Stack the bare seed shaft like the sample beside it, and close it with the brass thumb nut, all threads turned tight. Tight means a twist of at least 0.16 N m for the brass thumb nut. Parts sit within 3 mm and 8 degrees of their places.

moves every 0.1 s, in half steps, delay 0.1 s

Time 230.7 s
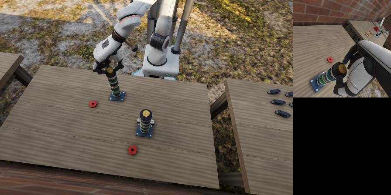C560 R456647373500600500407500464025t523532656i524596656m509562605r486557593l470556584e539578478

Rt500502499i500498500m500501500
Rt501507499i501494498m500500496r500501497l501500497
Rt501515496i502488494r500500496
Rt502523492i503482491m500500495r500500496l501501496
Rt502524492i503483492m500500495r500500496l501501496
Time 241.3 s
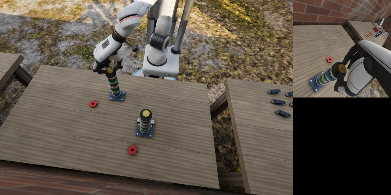C560 R456647373499600501407500464019t524538655i524595657m509562606r486557594l470555584e539578478

Ri501495500
Ri501495500
Rt500498500i500495500
Rt500503498i500495498m500500499r500500499
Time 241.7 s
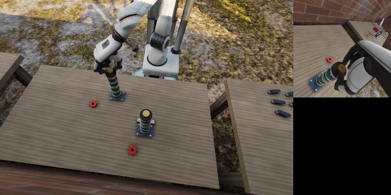C560 R456647373499600501407499464014t524540655i525590657m509562606r486557594l470555584e539578478

Rt501512494i502487493m500500496r500500496l500501497
Rt502522491i504480489m500499495l501500496
Rt502522491i504479489m500500495r500500496l501500496
R500496500500502500500t502522491i504478490m500500495r500500496l501501496
R500496498500512500500m500500495r500500496l501501496
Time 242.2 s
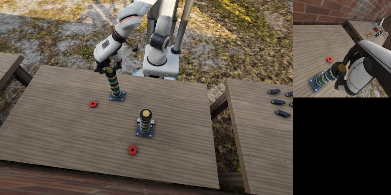C560 R456647373499600501406500466011t524543654i525588656m509562598r486557588l470556579e539578478

R500498500500520500500m500500496r500501496
R500498500500522500500t503522490i504479489m500500496r500501496l500501497
R500498500500524500500m500500496r499501496l500501497
R500498500500524500500t505522490m500500496r499501496l500501497
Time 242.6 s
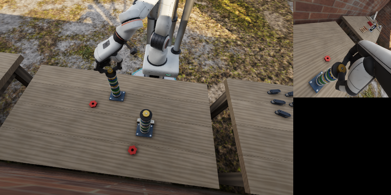C560 R456647373499600500402499482010t521543654i525588656m509562593r486557583l470558575e537578476

R500498500502524500500m500501496l500501497
R500498500502524500500
R500498500500522500500t508522490m500502498r500502498l499501498
R500500500500516500500
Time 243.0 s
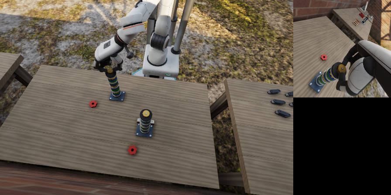C560 R456647373499600500400499497011t520543654i525588656m509563590r486558581l469559573e534577473

R500500500502512500500
R500498500502510500500r499502499
R500500500500510500500
R500500500500508500500
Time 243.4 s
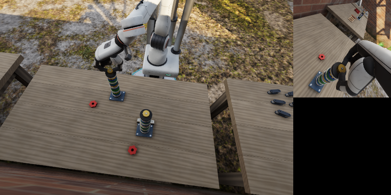C560 R456647373499600500400499505011t520543654i525588656m509564589r485561579l468559572e533577471

R500500500500508500500
R500500500500500500500
Rt509523490
hold
